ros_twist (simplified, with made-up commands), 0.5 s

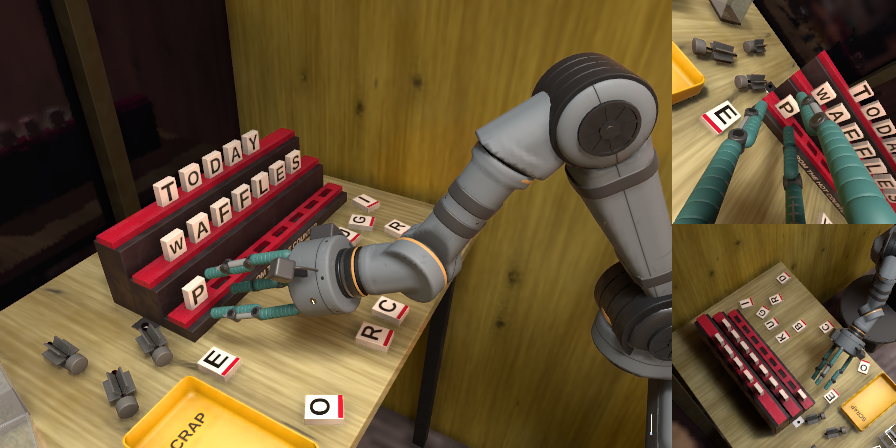R 727 251 98, 90 20 -39, 39 6 92, 49. Base. Camera 323 637 571, 41 -72 -55, -87 -50 0

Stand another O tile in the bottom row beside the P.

twist: {linear: {x: -0.129, y: 0.034, z: -0.007}, angular: {x: -0.05, y: 0.61, z: 0.33}}
gripper: {position: 0.049}
cmd_vel: {linear: {x: 0.000, y: 0.000}, angular: {z: 0.000}}
